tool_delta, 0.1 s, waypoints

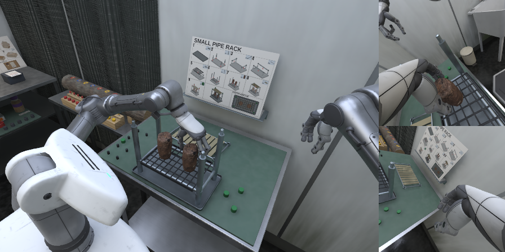R 380 409 480, -1 100 -1, 6 1 100, 35, tips 14 25 134, 26 77 136, 6 76 135, -11 43 71. L 29 557 587, 0 100 -1, -86 1 51, 72, tips 11 -7 134, 26 -95 136, 7 -95 136, -10 -44 71. Base. Camera 745, 3 60 80, 100 -4 0

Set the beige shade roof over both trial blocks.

R500500500500500500501t500500500i500500500m500499500r500500500 L501500478500500500501t500501500i499499500m500500500r500500499 B500500501
